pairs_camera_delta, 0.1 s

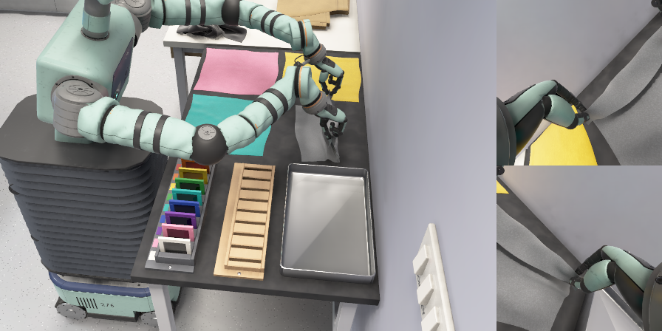R 221 -78 1378, 1 72 70, 99 6 -8, 0, tips 13 34 104, 14 46 104, 5 38 53. L 239 -214 1520, 1 72 70, -99 -7 8, 0, tips 12 -32 103, 14 -44 104, 5 -38 52. Base. Camera 973, 0 -72 -70

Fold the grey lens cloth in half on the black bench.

R: position x=+18 y=-1 z=-4 rotation rx=-0.3 ry=+1.2 rz=-1.2 thumb thumb_x=+1 thumb_y=+8 thumb_z=-3 index index_x=+1 index_y=-8 index_z=-3 middle middle_x=+0 middle_y=+0 middle_z=+0 | L: position x=+18 y=-2 z=-5 rotation rx=-0.3 ry=+1.1 rz=-1.2 grip=+1 thumb thumb_x=+2 thumb_y=-7 thumb_z=-3 index index_x=+1 index_y=+5 index_z=-2 middle middle_x=+0 middle_y=+1 middle_z=+1
